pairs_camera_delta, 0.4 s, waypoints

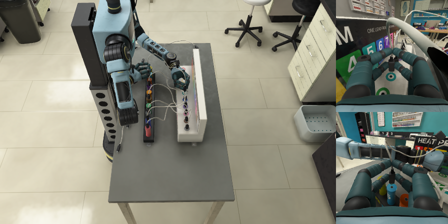R -120 -268 1586, 70 -56 44, 72 55 -43, 0, tips 18 -8 129, 19 7 128, -19 12 131, -19 -12 131. L 94 -151 1521, 35 77 -53, -94 29 -20, 0, tips 19 8 129, 19 -7 129, -19 -13 130, -19 11 131. Base. Camera 1306, 0 -58 -82

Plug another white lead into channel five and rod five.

R: position x=+1 y=+7 z=+11 rotation rx=-0.7 ry=-0.5 rz=-0.3 thumb thumb_x=+0 thumb_y=+19 thumb_z=-11 index index_x=+0 index_y=-27 index_z=-18 middle middle_x=+0 middle_y=-37 middle_z=-25 ring ring_x=+0 ring_y=+36 ring_z=-24 | L: position x=+1 y=+9 z=+12 rotation rx=-1.6 ry=+0.3 rz=-0.8 grip=+1 thumb thumb_x=+0 thumb_y=-19 thumb_z=-11 index index_x=+0 index_y=+29 index_z=-20 middle middle_x=+0 middle_y=+36 middle_z=-23 ring ring_x=+0 ring_y=-36 ring_z=-24 | base forward=+0 left=+0 turn_left=+0.0
